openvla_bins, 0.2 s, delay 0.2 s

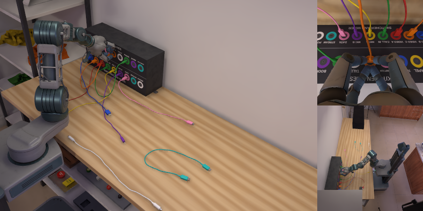R -267 -290 1712, 46 17 87, -20 -94 29, 14, tips 0 -23 157, 24 0 157, 0 10 151, -8 0 151. Base. Camera 1026, 5 -79 -62

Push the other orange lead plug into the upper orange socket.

129 127 129 130 127 129 0 128 131 125 124 128 123 128 124 123 132 128 123 128 128 128
